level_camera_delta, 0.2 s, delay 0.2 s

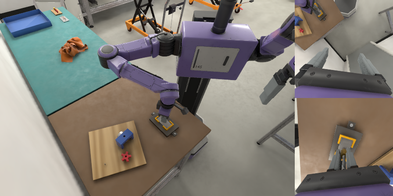R 94 728 457, 0 100 0, -37 0 -93, 19. L 355 327 262, 0 100 0, 100 0 -10, 94. Base. Camera 787, 0 78 63, 100 -1 0

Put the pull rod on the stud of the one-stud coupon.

R500511500500500500481 L500500500
